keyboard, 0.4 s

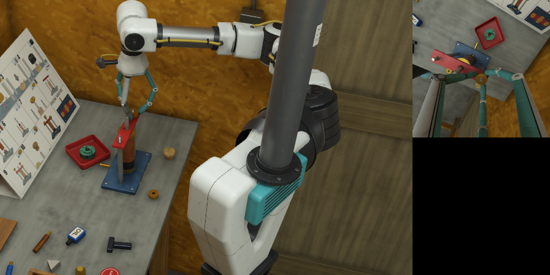R -122 1080 1319, 0 100 0, 29 0 96, 28, tips 0 -19 199, 19 5 200, -16 16 199. Base. Camera 2078, 5 66 75, 100 -8 0

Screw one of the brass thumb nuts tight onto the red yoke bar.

> d8 r38 s15 q10 z16 thumb 0 -7 0 index 7 8 0 middle -8 0 0
